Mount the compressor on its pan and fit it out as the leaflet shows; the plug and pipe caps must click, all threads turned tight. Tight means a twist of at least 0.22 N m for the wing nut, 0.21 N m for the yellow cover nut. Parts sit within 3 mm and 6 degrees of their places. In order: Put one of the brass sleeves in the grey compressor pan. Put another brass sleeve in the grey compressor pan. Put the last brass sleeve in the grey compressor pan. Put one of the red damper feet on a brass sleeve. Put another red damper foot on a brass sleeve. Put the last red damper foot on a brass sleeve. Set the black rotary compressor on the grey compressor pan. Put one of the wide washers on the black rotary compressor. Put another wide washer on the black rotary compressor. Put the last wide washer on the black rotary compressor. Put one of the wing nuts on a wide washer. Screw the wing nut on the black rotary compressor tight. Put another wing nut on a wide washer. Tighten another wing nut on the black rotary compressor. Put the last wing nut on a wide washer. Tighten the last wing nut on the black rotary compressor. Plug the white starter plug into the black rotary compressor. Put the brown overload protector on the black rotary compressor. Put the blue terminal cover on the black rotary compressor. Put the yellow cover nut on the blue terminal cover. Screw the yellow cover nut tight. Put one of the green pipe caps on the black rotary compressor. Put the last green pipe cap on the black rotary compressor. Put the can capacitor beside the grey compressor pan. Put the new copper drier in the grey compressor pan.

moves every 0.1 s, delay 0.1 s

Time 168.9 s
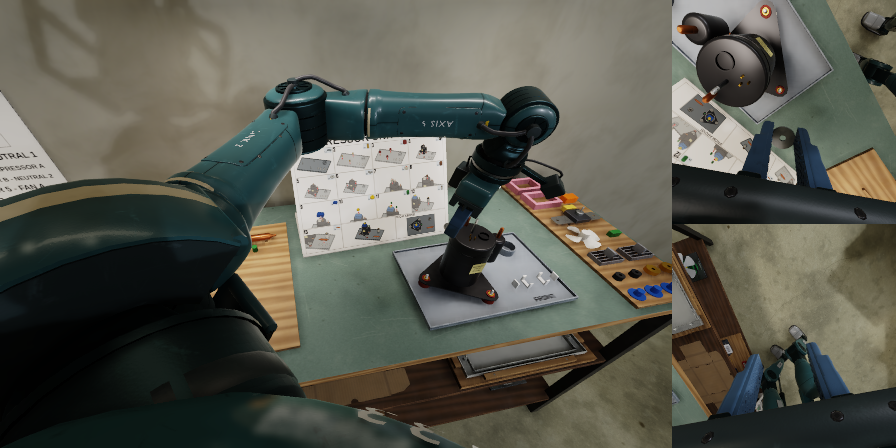C542 R620575221500600500512500401047e611533148 L561590343488599509435499424023e493540344 E548541

L554500489502509501500
L551508489502509501500
L541525491
L529541494
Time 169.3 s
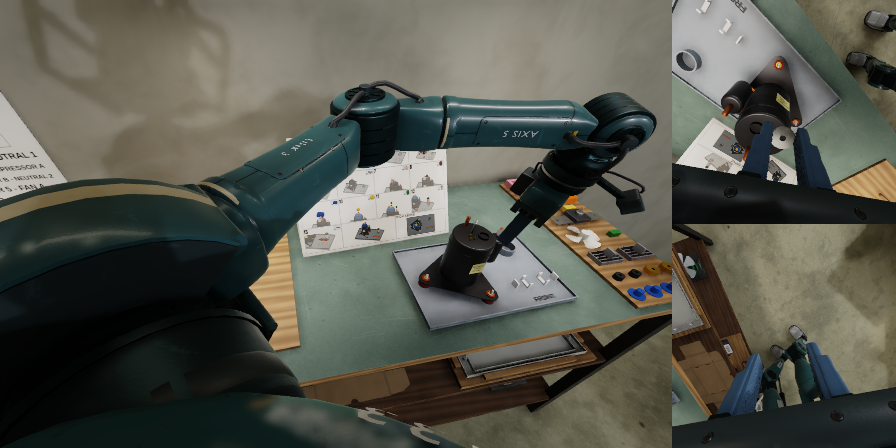C542 R620575221500600500512500401047e611533148 L580592339487598512428499431023e510540336 E548541

L515552498500501499500
L506554500
L500549501
L499541501
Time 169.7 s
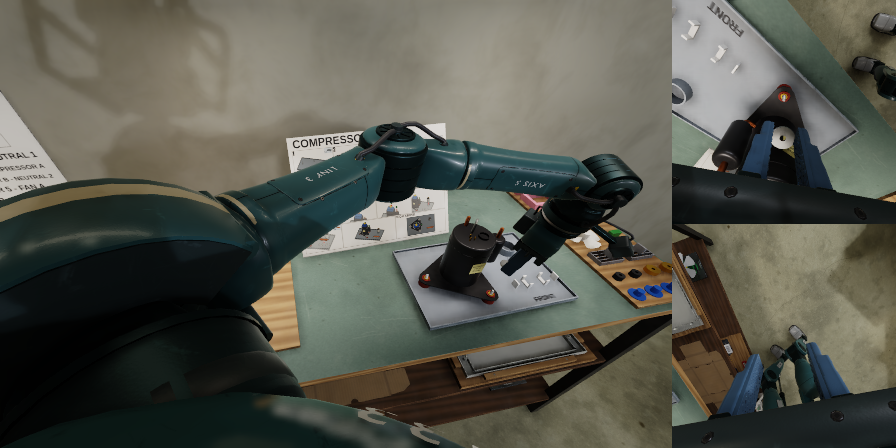C542 R620575221500600500512500401047e611533148 L586615338488598513427499432023e518551328 E548541

L500530501
L500521500
L500511500
hold
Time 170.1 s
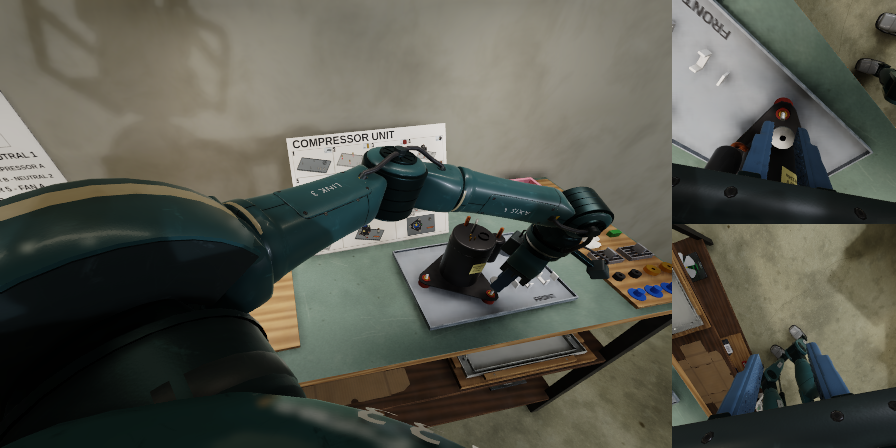C542 R620575221500600500512500401047e611533148 L585624338488598513427500432023e519556327 E548541

L500500500
hold
L500500500
L501505500
L503510499
L503513499
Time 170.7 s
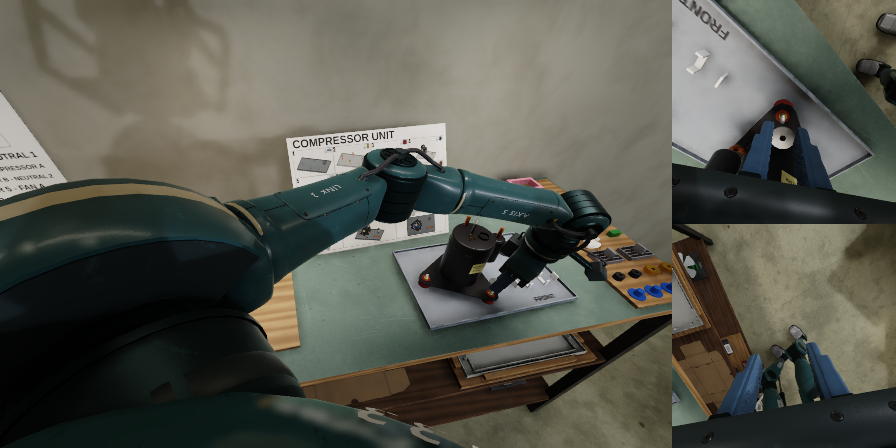C542 R620575221500600500512500401047e611533148 L586626338488598513427500432023e520557326 E548541

L501511500
L500509500
L500506500
L500505500
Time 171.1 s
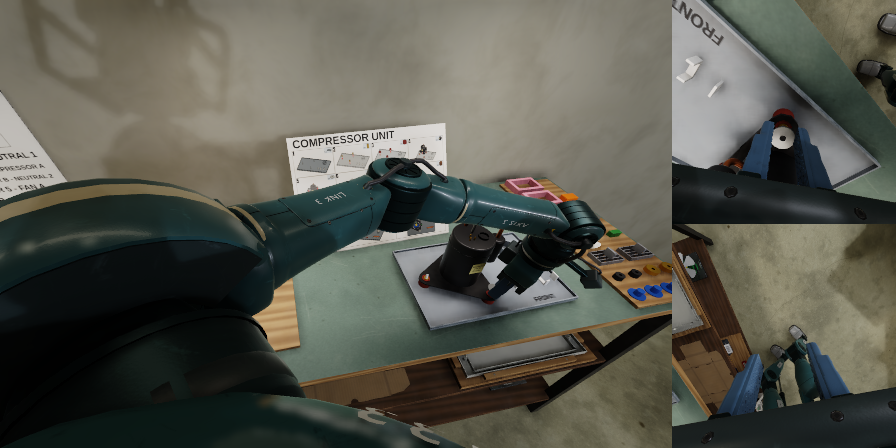C542 R620575221500600500512500401047e611533148 L586630338488598513427500432023e521559325 E548541

L500504500
L500503500
hold
hold
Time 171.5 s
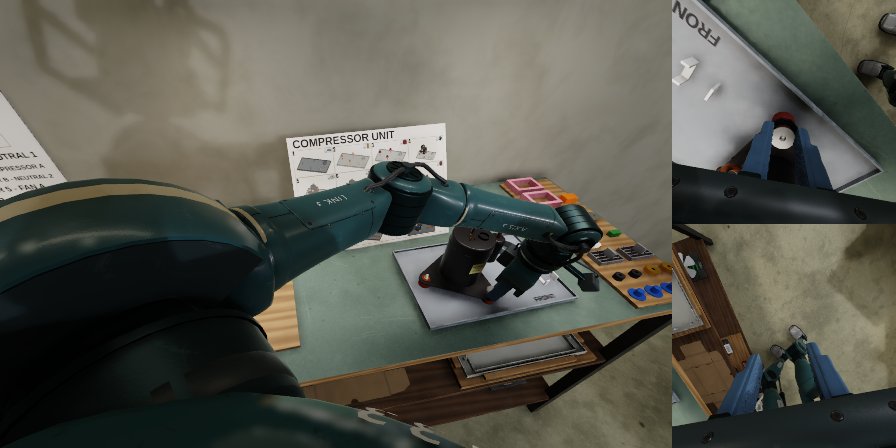C542 R620575221500600500512500401047e611533148 L586632338488598513427500432023e521560324 E548541

hold
L500503500
L500505500500500500510
L500504500
hold
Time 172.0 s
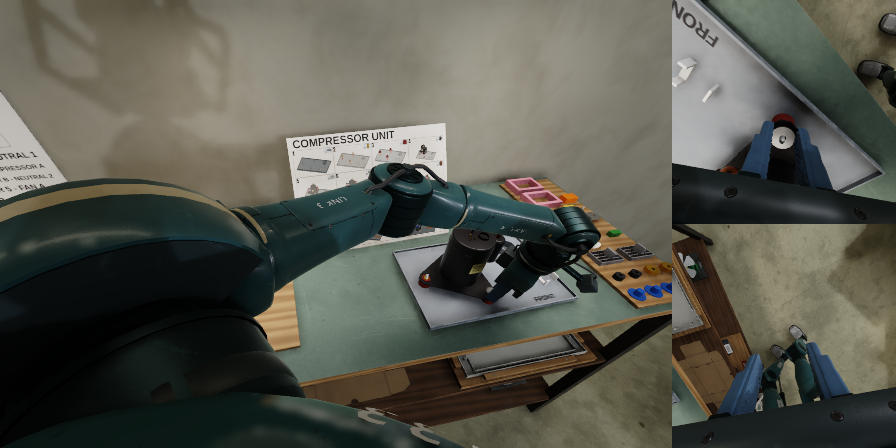C542 R620575221500600500512500401047e611533148 L586633338488598513427500432027e521561324 E548541

hold
L500499499
L500491500
L500481500
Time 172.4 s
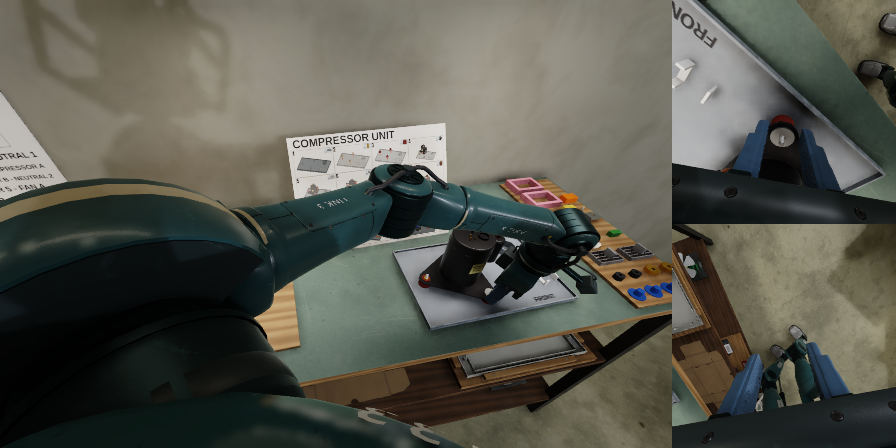C542 R620575221500600500512500401047e611533148 L586633337488598513427500432033e521561324 E548541

L500470501
L499463500
L499454500
L497449501
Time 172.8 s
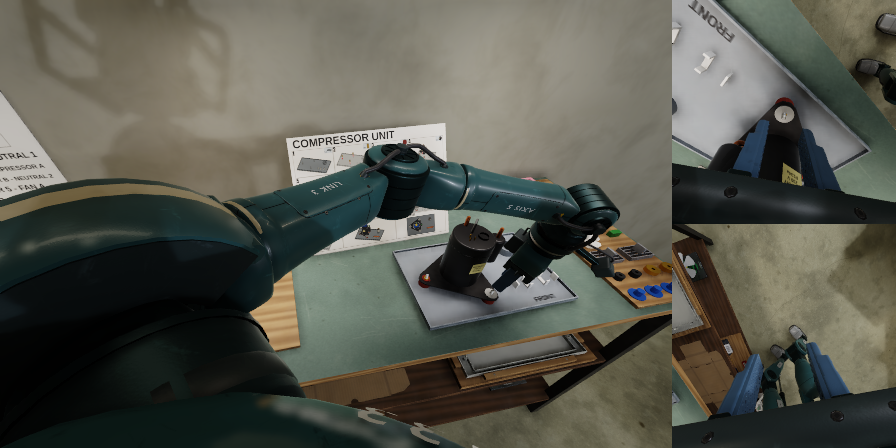C542 R620575221500600500512500401047e611533148 L586619338488598513427500432033e519555327 E548541

L489448502
L477454503
L463466504499499500500
L452481505499498500509
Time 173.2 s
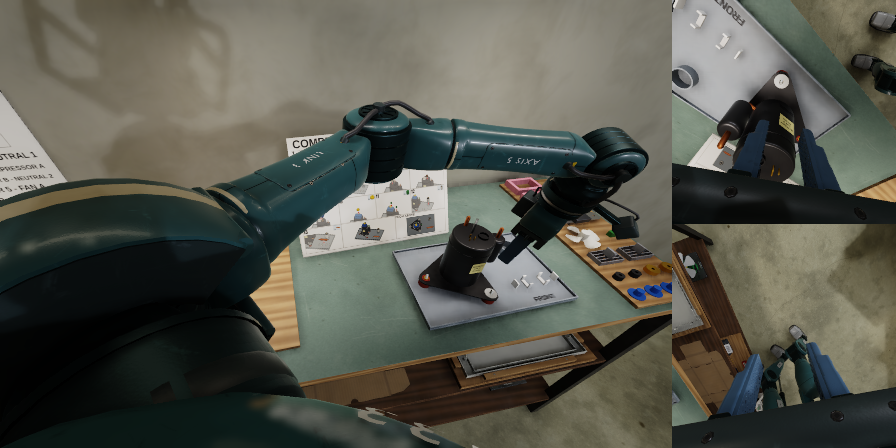C542 R620575221500600500512500401047e611533148 L580599338488598513427500432033e513544333 E548541

L446493505499499499500
L444499505498499499500
L444502505
L444503505
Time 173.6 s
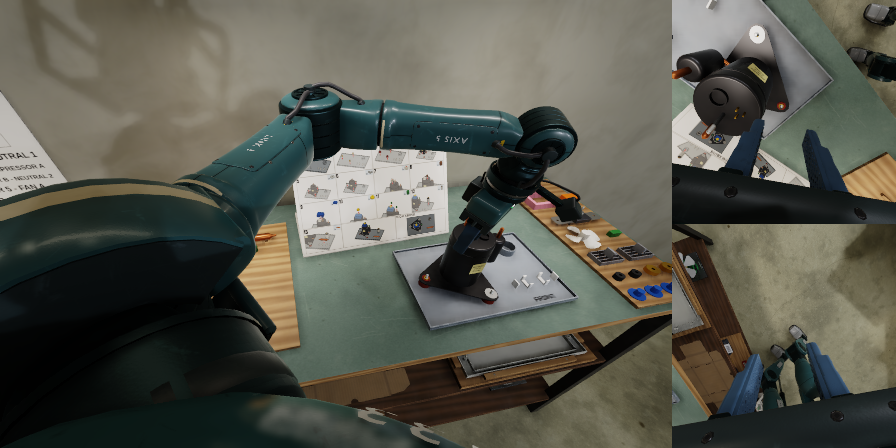C542 R620575221500600500512500401047e611533148 L555595340490599511428501431042e487542346 E548541

L444503505499499500500
L444503505
L444503505498499500500
L444503505498499500500
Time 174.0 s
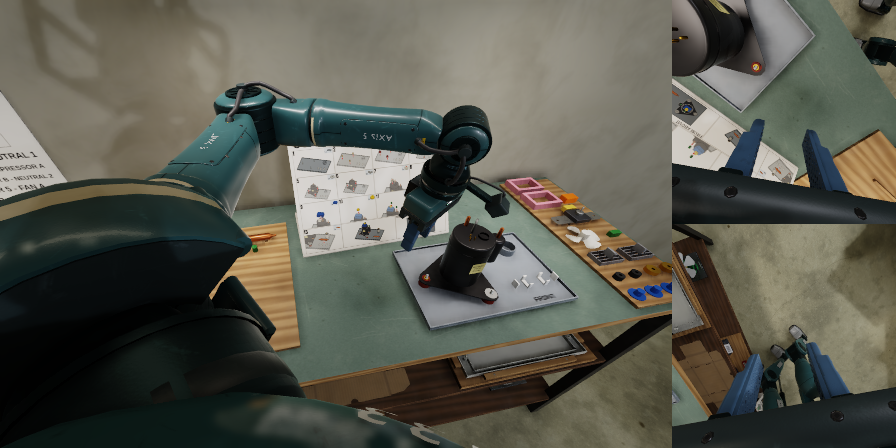C542 R620575221500600500512500401047e611533148 L534596342491599511429501430042e469543348 E548541

L444503506
L444504506499499500500
L444504505499499499500
L444505505498499499500
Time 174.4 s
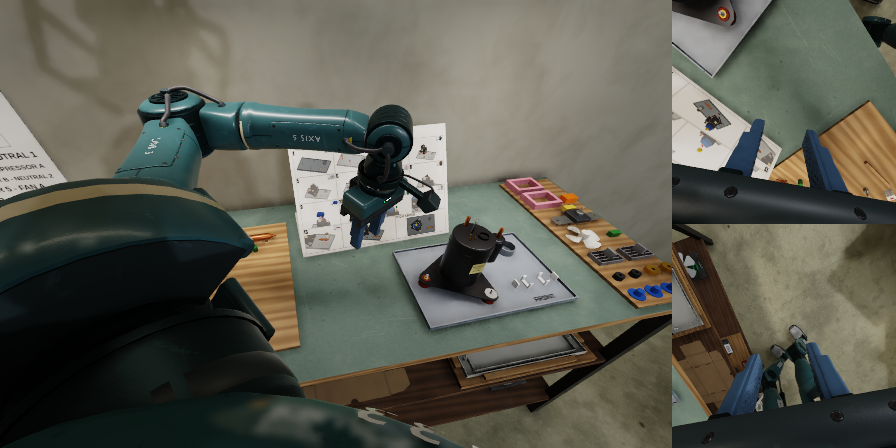C542 R620575221500600500512500401047e611533148 L508598344493599509430501429042e438544343 E548541

L445505505
L445505505499499500500
L445505505499499500500
L445506505499499499500e454498458
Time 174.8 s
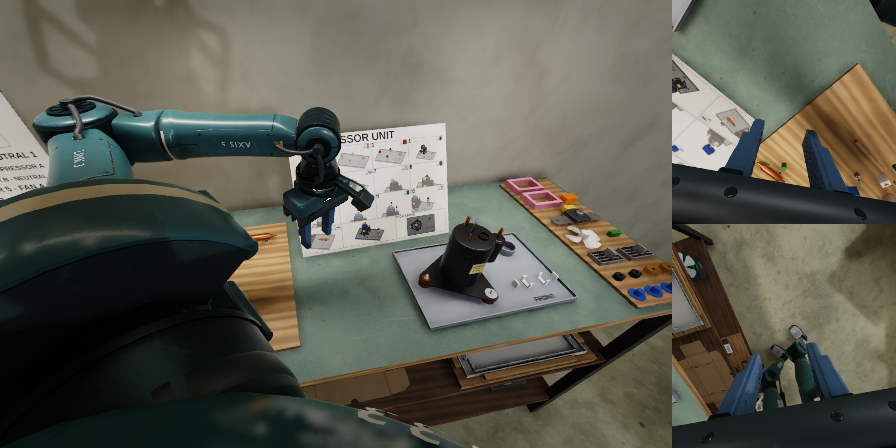C542 R620575221500600500512500401047e611533148 L487599345493600507430501428042e420543332 E548541

L445507505e459500456
L446507505499499500500e464500454
L446508506499499500500e470497454
L445509506499499499500e475498454
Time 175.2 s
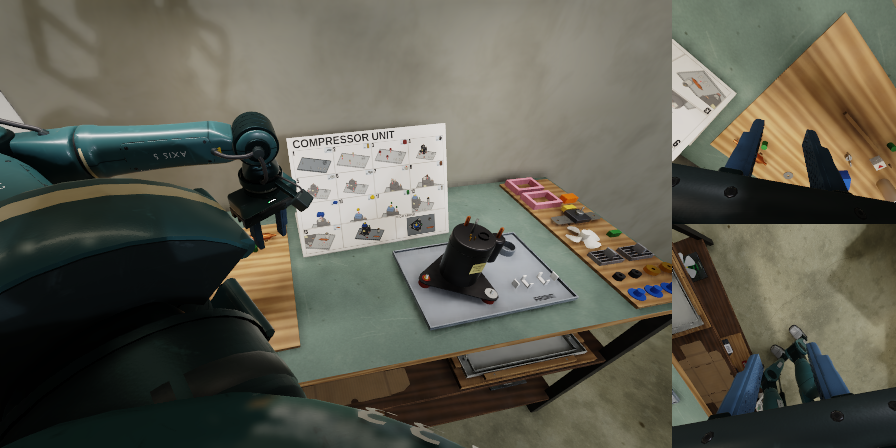C542 R620575221500600500512500401047e611533148 L465602347495600506431501427042e402543313 E548541

L445509505e479499455
L446509505499499499500e485498460
L446510505e489498465
L446510506499499500500e492499470
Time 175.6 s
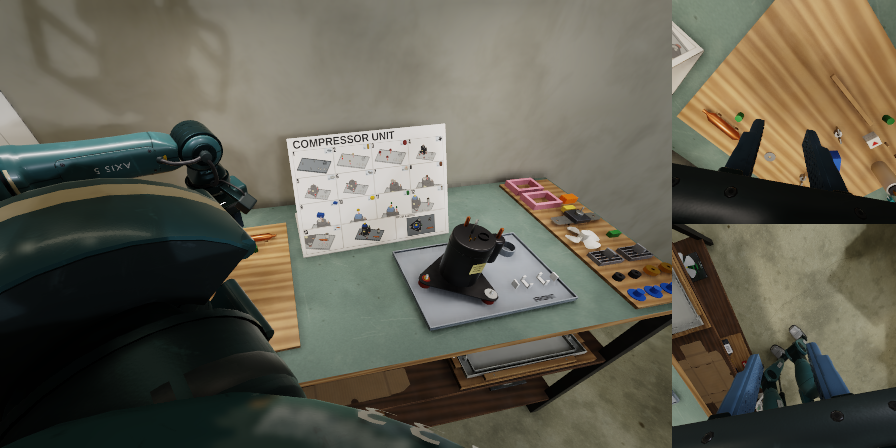C542 R620575221500600500512500401047e611533148 L438607349497600504432501427042e392542291 E548541

L446511506e494499474
L446512505499499500500e495500477
L446512505499499499500e497503483
L447512505
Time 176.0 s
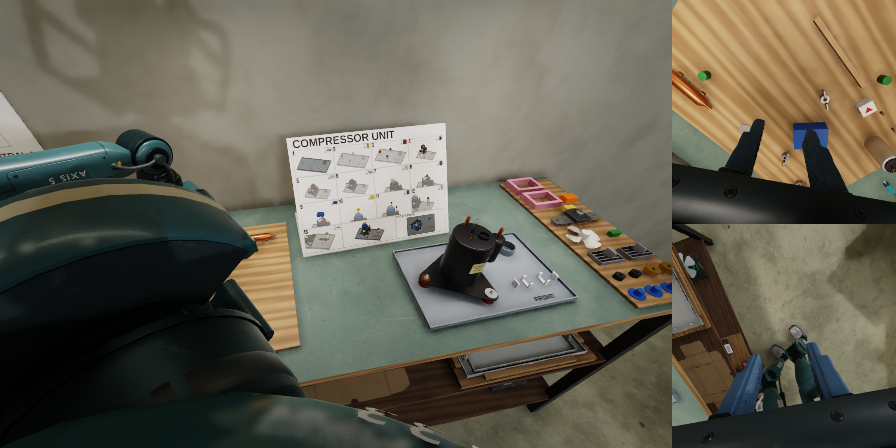C542 R620575221500600500512500401047e611533148 L415612351498600503433501426042e390542281 E548541

L447512506
L446512505499499500500e499504496
L446511506499499499500e500507501
L446512506e501509504
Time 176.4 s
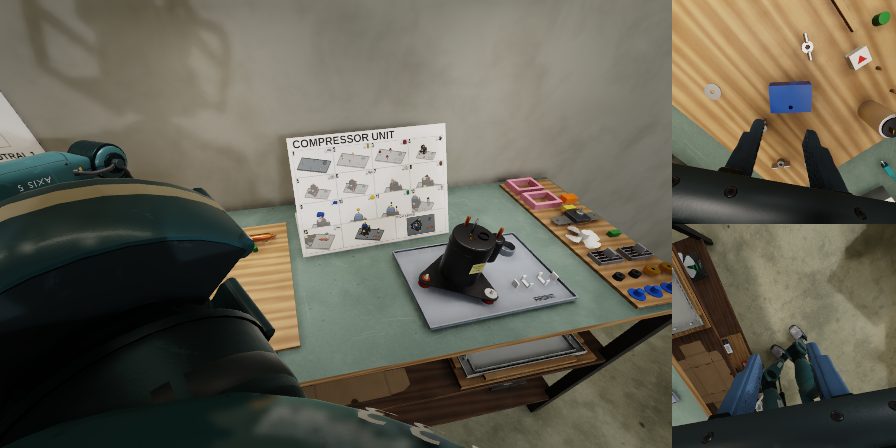C542 R620574221500600500512500401047e611533148 L393616352500600502434501425042e390543279 E548541

L447512506499500500500e502509508
L449512505499499500500e502509513
L455512505e503511515
L463513504500499500500e503511516
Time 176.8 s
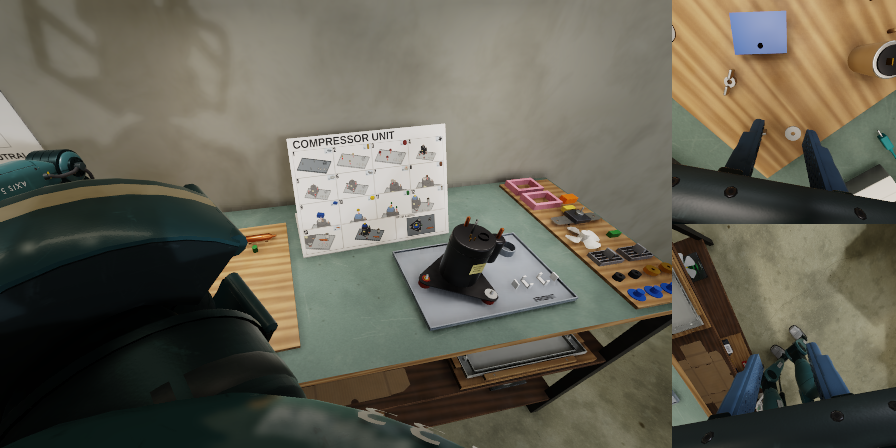C542 R620574221500600500512500401047e611533148 L372621354501600500435501424042e391547284 E548541

L478514503e503509513
L491517501
L499510501
hold
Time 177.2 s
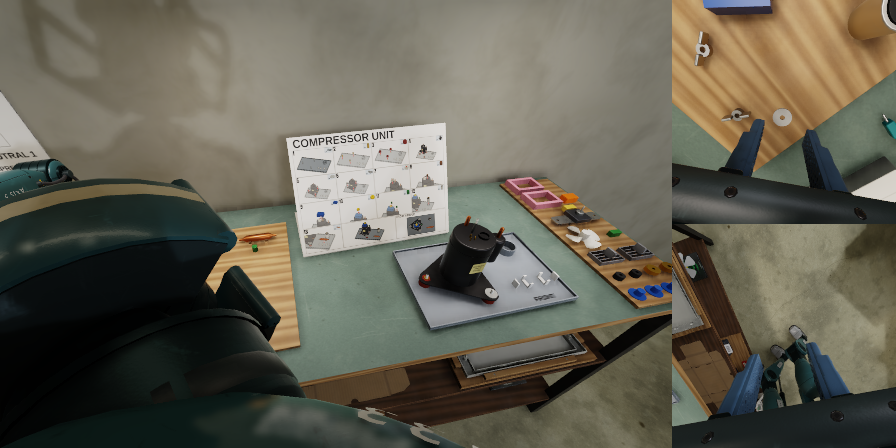C542 R620575221500600500512500401047e611533148 L366628354501600501435501424042e392551288 E548541

hold
L500507501
L501514501
L501520502500500499500
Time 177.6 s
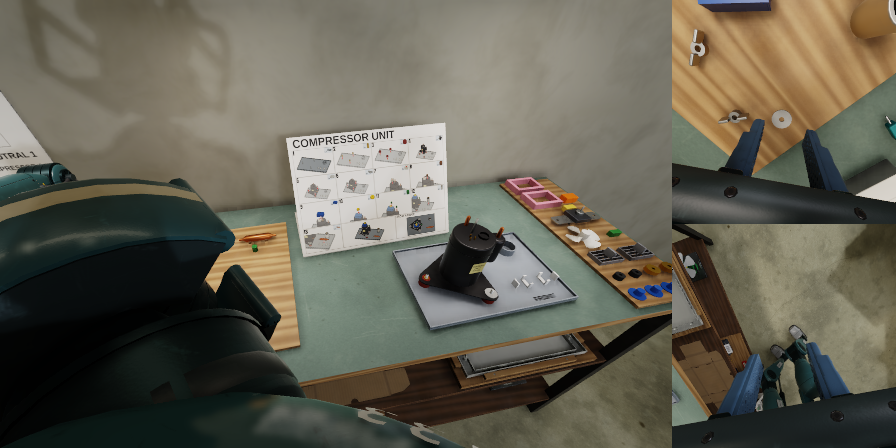C542 R620575221500600500512500401047e611533148 L366631355501600501435501424042e392553288 E548541

L501521501
L500519501
L500513500
L500507500
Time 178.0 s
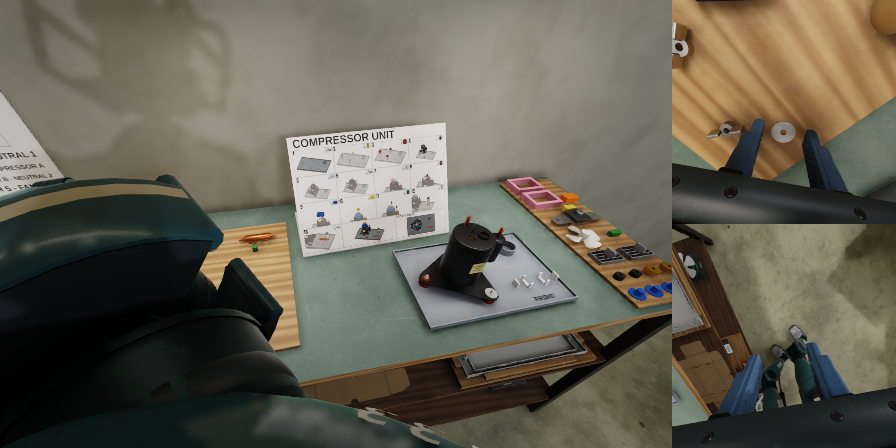C542 R620575221500600500512500401047e611533148 L366638355501600500435501424042e393556291 E548541

hold
hold
L500500500500500500460
L500500500500500500460
L500500500500500500460
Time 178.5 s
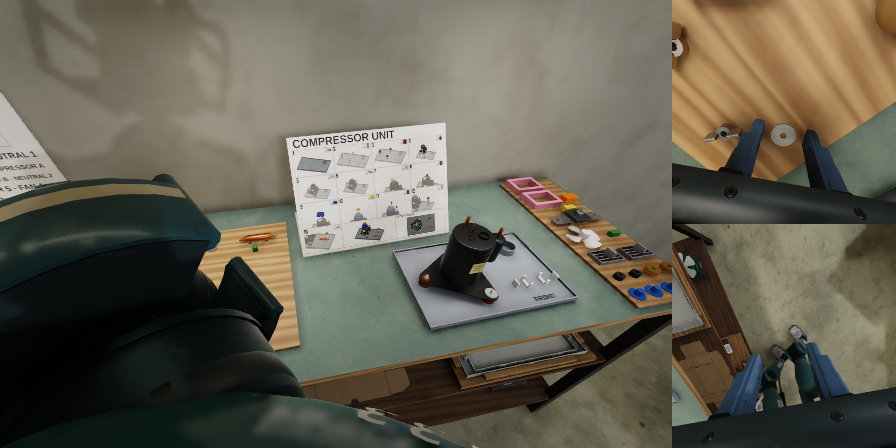C542 R620575221500600500512500401047e611533148 L366639355501600500435501424036e393556291 E548541

hold
hold
hold
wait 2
L500491500
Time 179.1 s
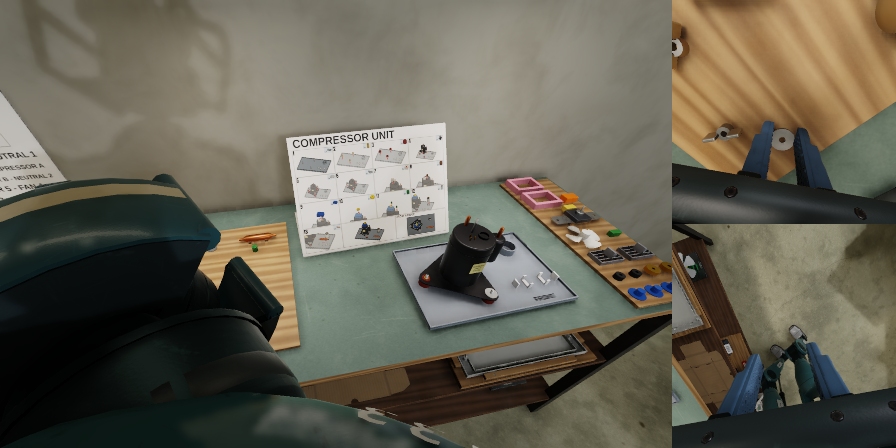C542 R620575221500600500512500401047e611533148 L366639355501600500435501424023e393556291 E548541

L502481500
L508472499e495487490
L516469499500501500500e495485486
L525477499501507500500e496487484
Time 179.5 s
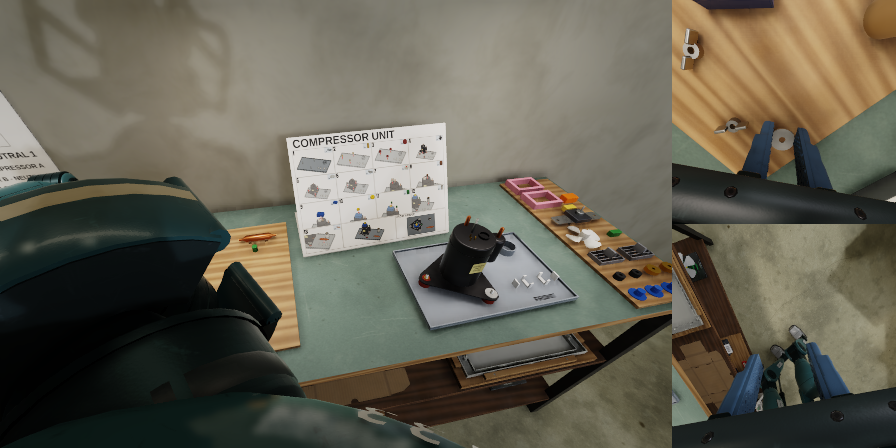C542 R620575221500600500512500401047e611533148 L368630355501600501435501424023e392551287 E548541

L533487498501513500500e497490486
L543493498501516501500e497492489
L552493498501517501500e498492491
Re500502500 L556492497501518501500e499493495
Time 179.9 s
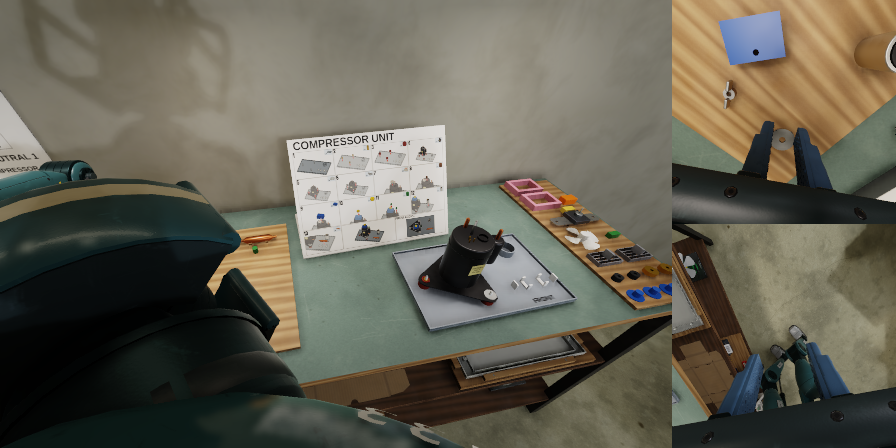C542 R620576221500600500512500401047e611533148 L381626355500600502424502435023e391549283 E548541

L557492497501518500500e499492498
L556494496500517500500e500497502
L556492497501517500500
L556492498501518500500
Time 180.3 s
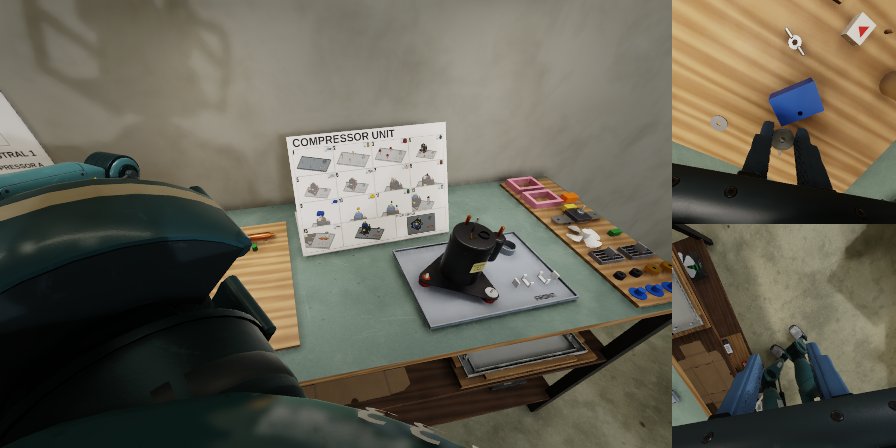C542 R620574221500600500512500401047e611533148 L407621353499600504409501459023e390545282 E548541

L557493497501518500500
L557493497501518500500e504499519
L556494497501517500500e506504523
L556495498501517500500
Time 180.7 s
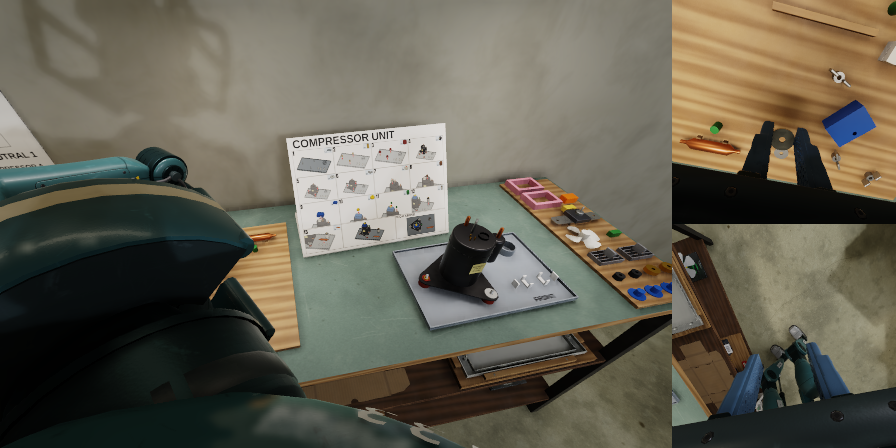C542 R620575221500600500512500401047e611533148 L428618353499600506402501481023e391544288 E548541

L557496498502518500500
L557497497502518499500
L557497497501517499500
L557498497501517499500e521504539
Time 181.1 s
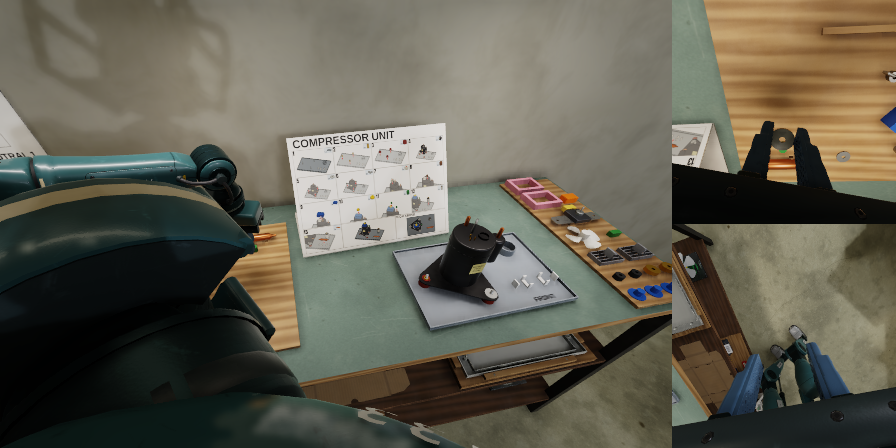C542 R620575221500600500512500401047e611533148 L455616352501600508400501510023e398544306 E548541

L557499497501518499500
L557499497502518499500
L557500496502517499500
L557501496502517499500
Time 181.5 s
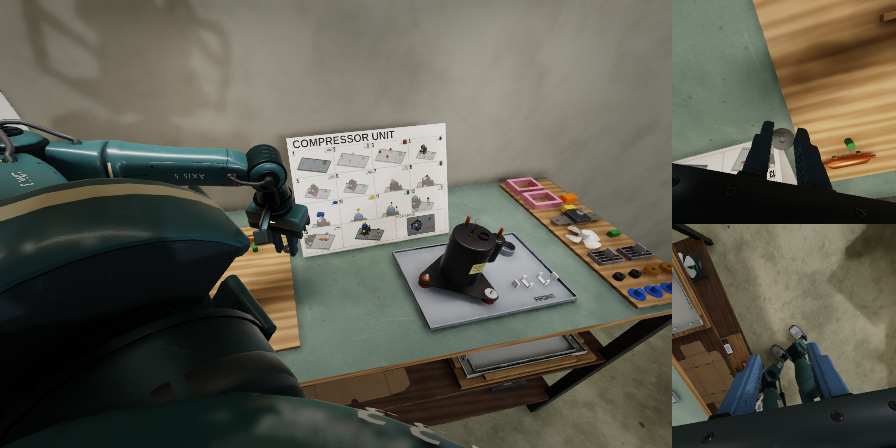C542 R620575221500600500512500401047e611533148 L476616352504599509405501532023e407545319 E548541

L557501497501518499500
L557502498501518499500
L557502497501518499500
L557503496501517499500
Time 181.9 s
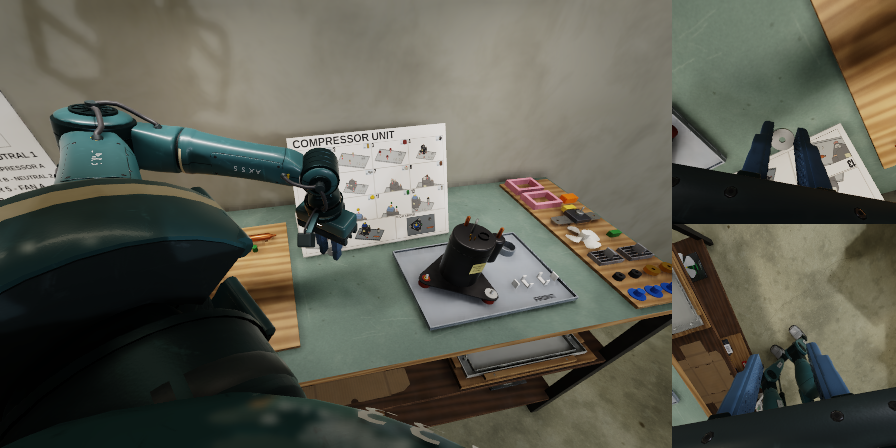C542 R620575221500600500512500401047e611533148 L500617351507599510416500555023e424545336 E548541

L557503496501517499500e552498523
L557503497502518498500
L557503497502518498500
L556504496501517498500
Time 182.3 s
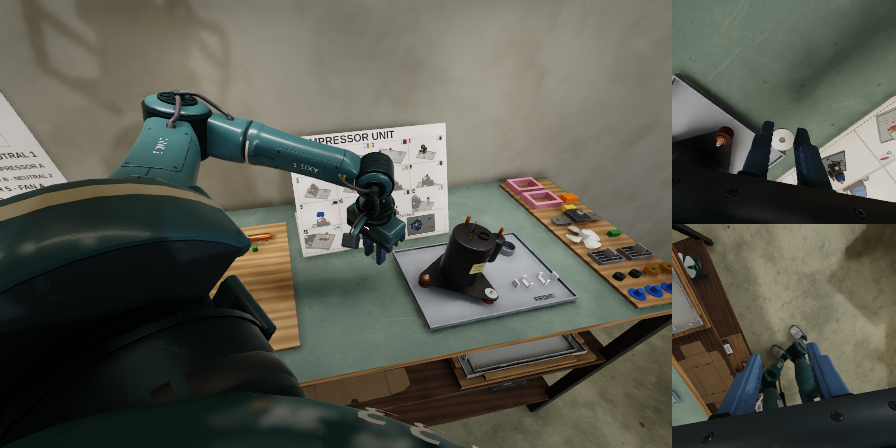C542 R620575221500600500512500401047e611533148 L524618350511599510433500575023e446544346 E548541

L554503496501517498500
L545503497501514499500
L533506498501511499500
L518512499
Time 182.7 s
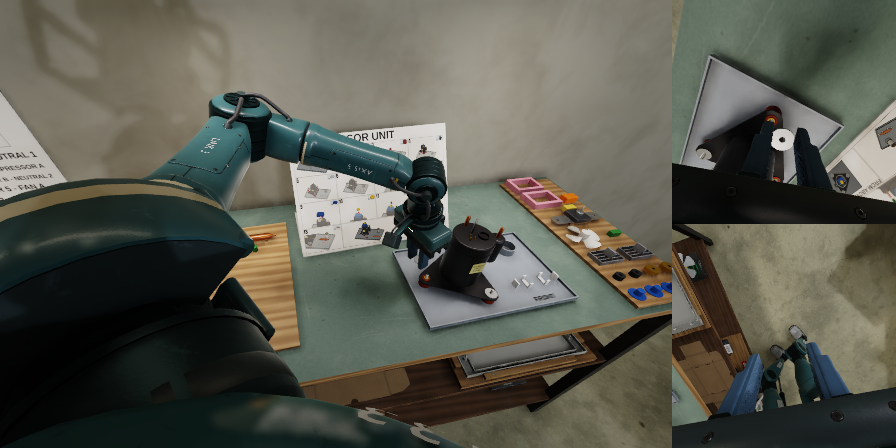C542 R620575221500600500512500401047e611533148 L548619349514599508454500589023e469546348 E548541

L508515500500502499500
L502511500
hold
hold
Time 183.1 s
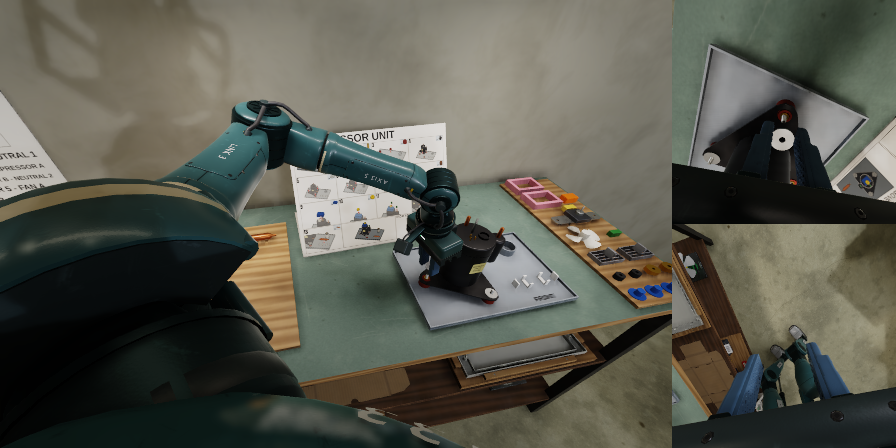C542 R620575221500600500512500401047e611533148 L552624349516599507458500591023e472548348 E548541

hold
hold
hold
L499500501
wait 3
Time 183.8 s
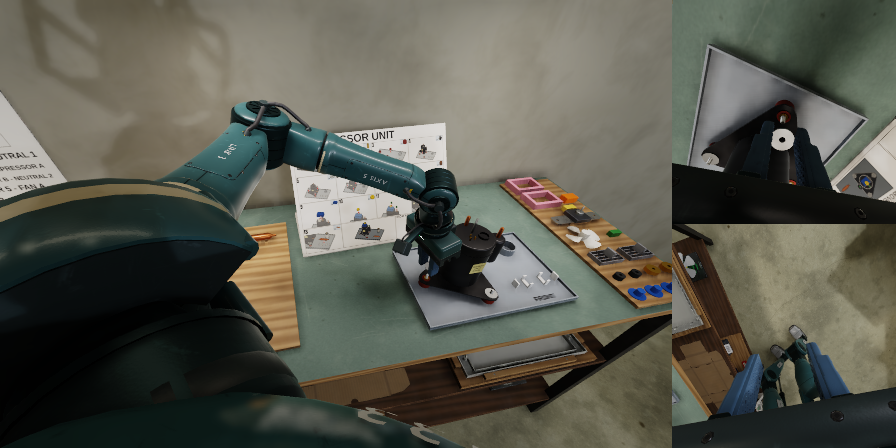C542 R620575221500600500512500401047e611533148 L551624349516598507457500591023e471548348 E548541

L499506499
L498511498
L498513498
L500512499
L500509500
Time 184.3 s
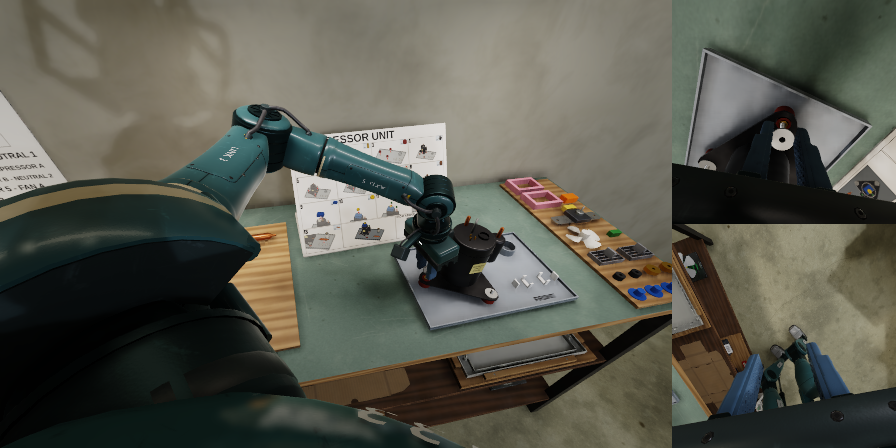C542 R620575221500600500512500401047e611533148 L551628348516599507457500590023e472550348 E548541

L500506500
L500505500
L500505499
hold
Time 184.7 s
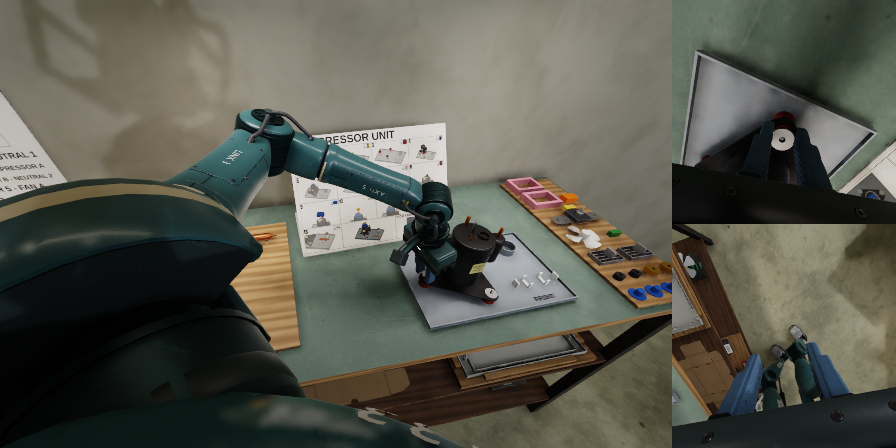C542 R620575221500600500512500401047e611533148 L551631348516599507457500590023e472551348 E548541

L500501500
hold
hold
L500502500
L500505500500500500510e502498500
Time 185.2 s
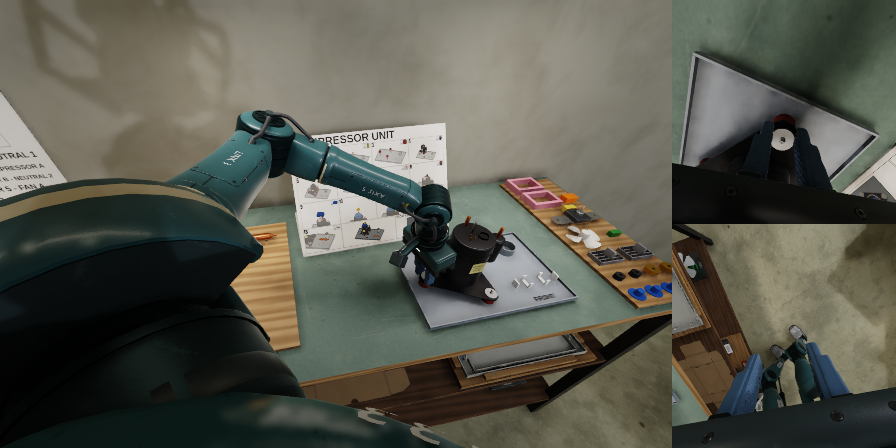C542 R620575221500600500512500401047e611533148 L551632348516599507457500590023e472552348 E548541

hold
hold
hold
L500499500
L500492500
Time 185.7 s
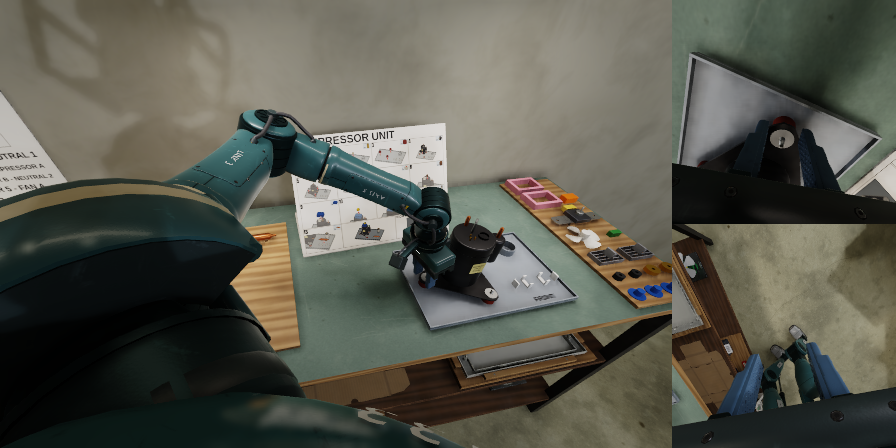C542 R620575221500600500512500401047e611533148 L551633348516599507457500590033e473551348 E548541

L498483498
L490478491
L481478483
L472479476
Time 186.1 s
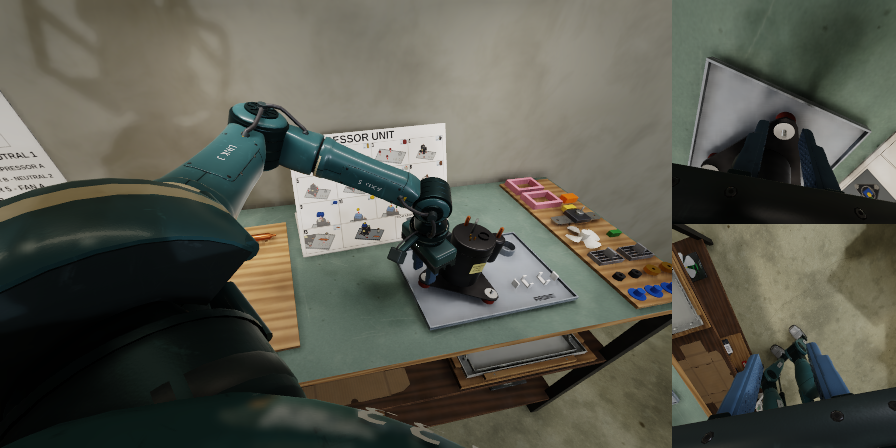C542 R620575221500600500512500401047e611533148 L547625345516598507458500591033e468548348 E548541

L467480471
L464484468
L465487468
L469491471
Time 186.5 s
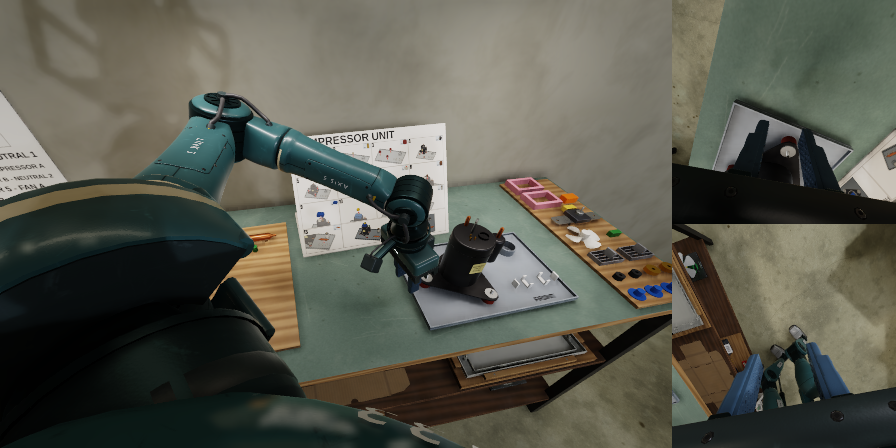C542 R620575221500600500512500401047e611533148 L533618332516598508457500590033e455545347 E548541

L474494476
L480496482
L485497487
L492499493
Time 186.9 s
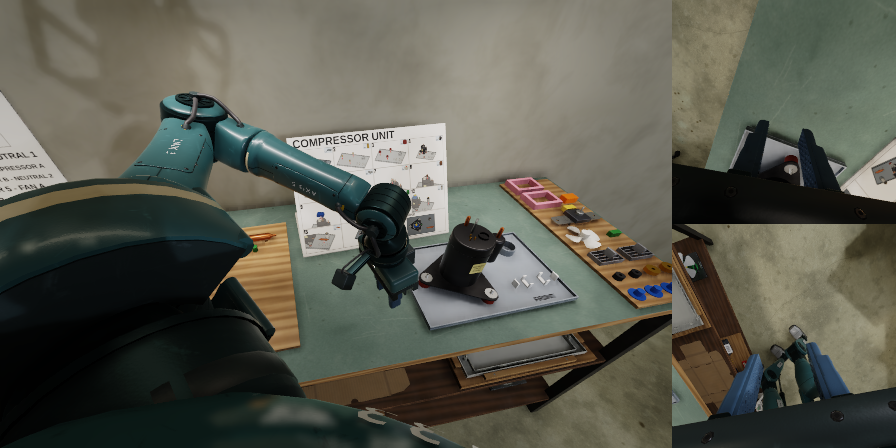C542 R620575221500600500512500401047e611533148 L524616323516598508457500590033e448545346 E548541

hold
hold
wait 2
B501499500
B507495500
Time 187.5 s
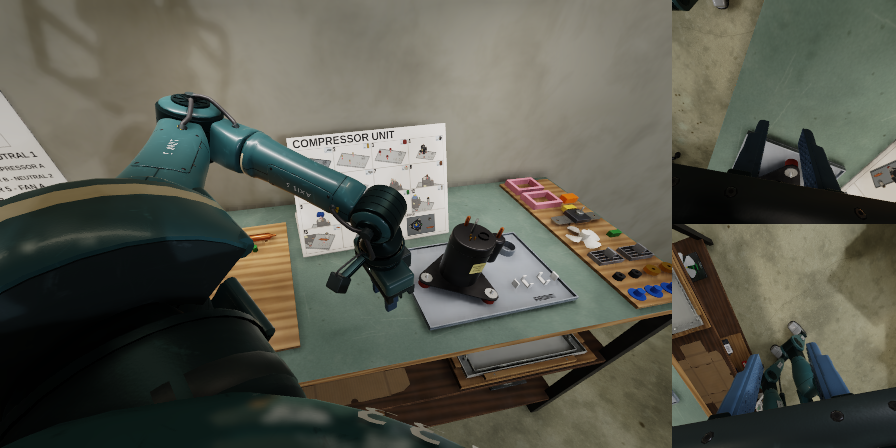C542 R620575221500600500512500401047e611533148 L523616323515599507457500591033e447545346 E548541

B518488501
B530480502
B539473502
B543470502
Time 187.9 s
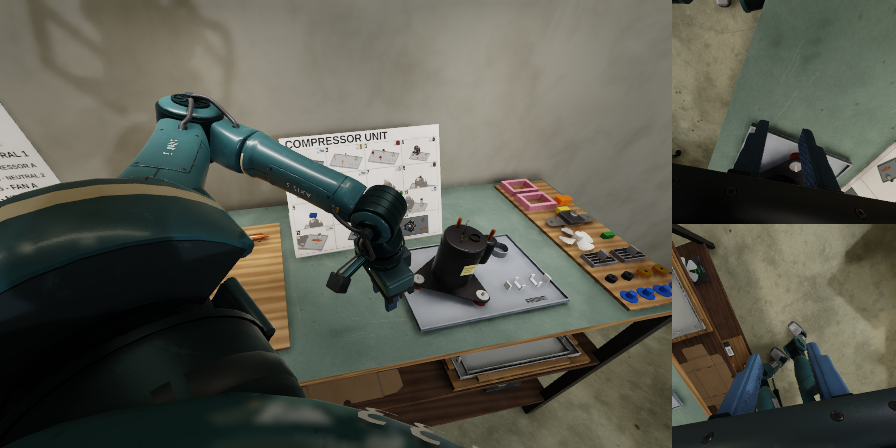C542 R620575221500600500512500401047e614533148 L524616323516598507458500591033e450545346 E548541

B543470502
B538474502
B529480501
B517489501
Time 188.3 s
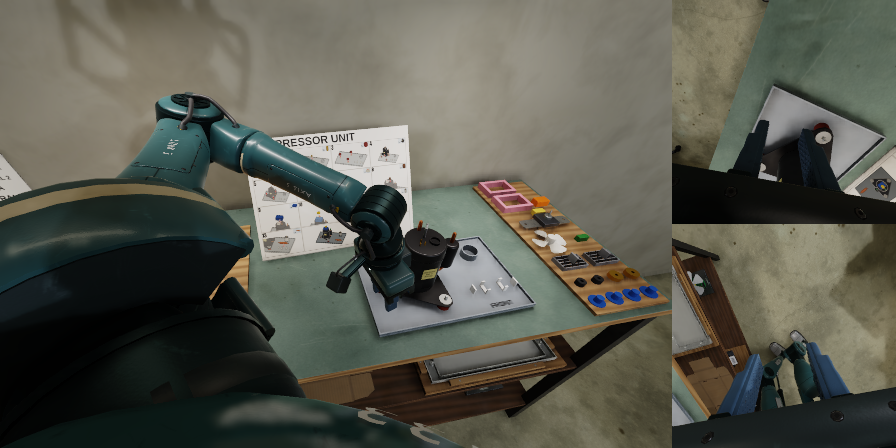C542 R620575221500600500512500401047e612533148 L523616323515599507457500591033e448545346 E548541

hold
hold
hold
hold
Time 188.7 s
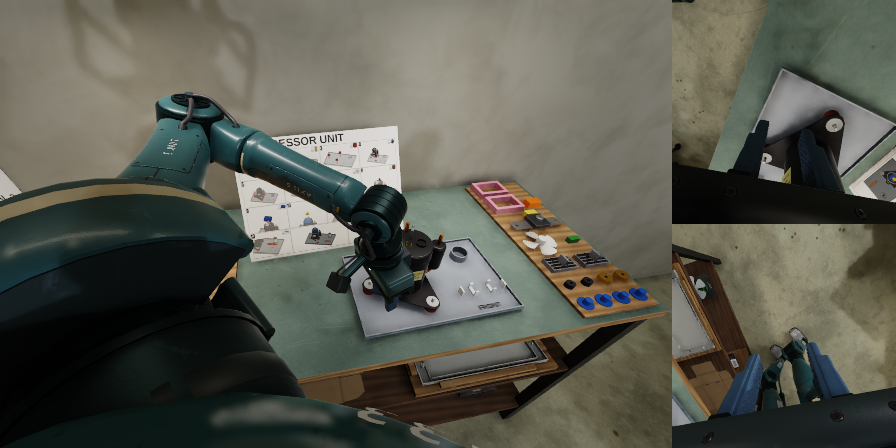C542 R620575221500600500512500401047e611533148 L523616323515599507457500591033e448545346 E548541

hold
hold
hold
hold
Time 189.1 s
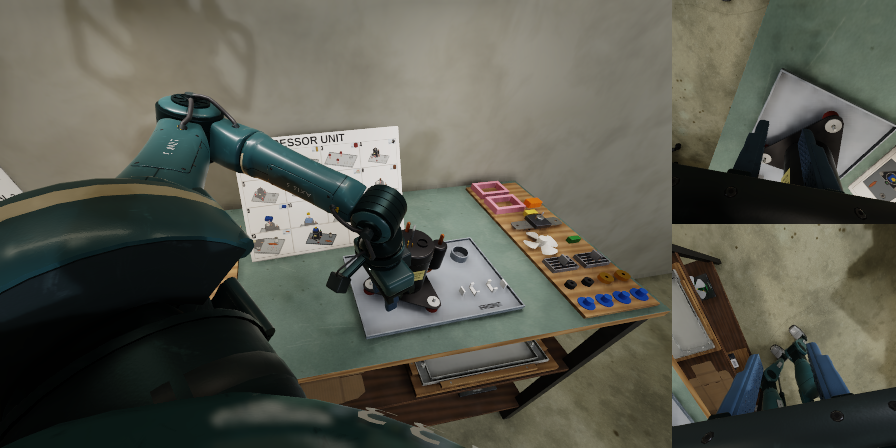C542 R620575221500600500512500401047e611533148 L523616323515599507457500591033e447545346 E548541

hold
L499491500
L496483501500499500500
L490483504500496500500
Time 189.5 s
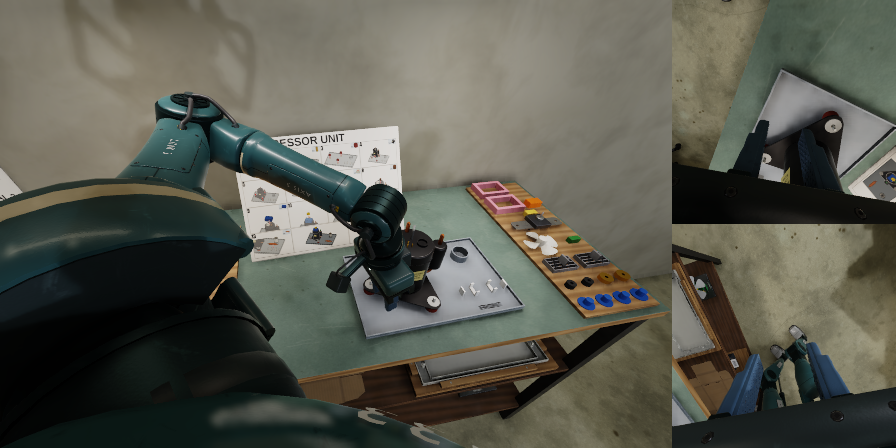C542 R620575221500600500512500401047e611533148 L523613323515599507457500590033e446544345 E548541

L481490508500492501509
L468495513499487501500
L458498516499483501500
L453499517499481502500
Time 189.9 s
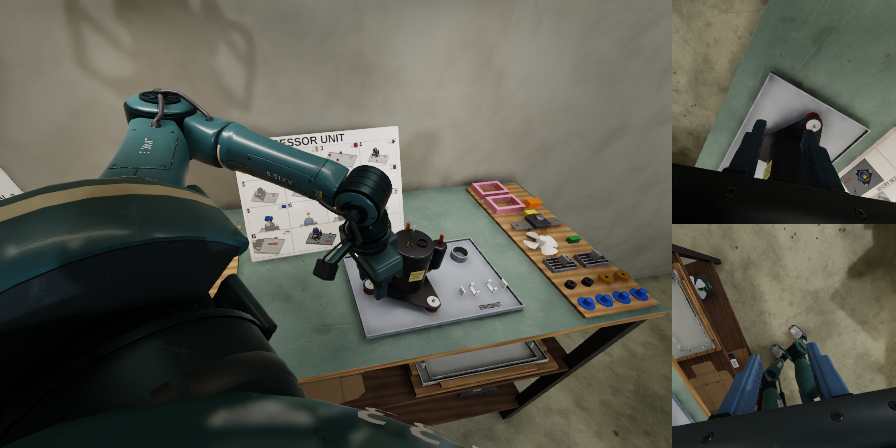C542 R620575221500600500512500401047e611533148 L513609327514599508445500583042e431544340 E548541

L453500517499480502500
L454500517499480502500
L453500518499481501500
L453499518499481501500
